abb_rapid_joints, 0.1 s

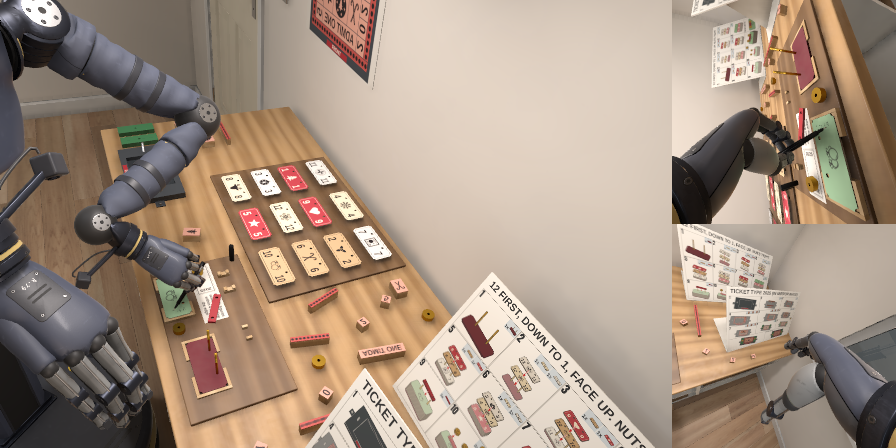R joints 72 44 -49 108 54 -97 47, 572 -214 407, 0 0 -100, 100 0 0, 96, tips 15 -12 123, 21 106 124, 4 106 125, -13 107 122, -28 104 102. L joints 46 36 -106 120 -6 -107 68, 374 196 70, 14 63 -76, -98 22 0, 5, tips 15 -37 124, 24 -57 126, 6 -57 125, -9 -40 59, -20 -38 57. Torso joints 791. Base. Camera 880 -425 882, -24 73 -64, 92 39 10
T_ROB_R: MoveAbsJ [71.6,44.5,-48.7,108.4,54.5,-97.4,47.3], vmax, fine, tool0;
T_ROB_R: g_MoveTo 96.0;
T_ROB_R: Set_thumb [14.9,-12.0,123.1];
T_ROB_R: Set_index [21.1,105.6,124.2];
T_ROB_R: Set_middle [3.9,106.3,125.3];
T_ROB_R: Set_ring [-12.5,106.7,121.6];
T_ROB_R: Set_little [-28.1,104.4,102.2];
T_ROB_L: MoveAbsJ [46.4,36.3,-106.0,120.3,-6.2,-106.9,68.2], vmax, fine, tool0;
T_ROB_L: g_MoveTo 4.7;
T_ROB_L: Set_thumb [15.1,-37.2,124.2];
T_ROB_L: Set_index [24.4,-56.7,125.8];
T_ROB_L: Set_middle [6.0,-57.1,125.4];
T_ROB_L: Set_ring [-9.5,-40.0,58.8];
T_ROB_L: Set_little [-20.2,-38.0,56.6];
Set_torso [791.3];
Set_base [0.0,0.0,0.0];

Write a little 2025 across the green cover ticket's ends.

T_ROB_L: MoveAbsJ [46.2,37.0,-106.3,121.5,-6.7,-107.5,68.3], vmax, fine, tool0;
T_ROB_L: g_MoveTo 0.0;
T_ROB_L: Set_thumb [17.3,-57.0,116.4];
T_ROB_L: Set_index [22.1,-46.8,122.1];
T_ROB_L: Set_middle [5.4,-46.4,120.3];
T_ROB_L: Set_ring [-9.6,-40.1,58.7];
T_ROB_L: Set_little [-19.5,-38.0,57.1];
